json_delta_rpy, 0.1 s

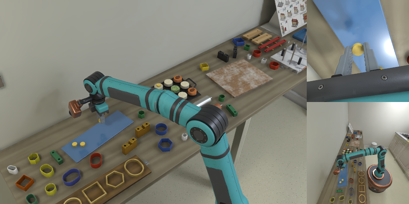R 823 -101 78, 0 0 -100, -88 47 0, 22. Camera 78 742 1181, 35 -65 -67, -88 -48 0

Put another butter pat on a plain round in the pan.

{"arm": {"position": {"x": -12.4, "y": -20.7, "z": 0.4}, "grip": 0.19}}
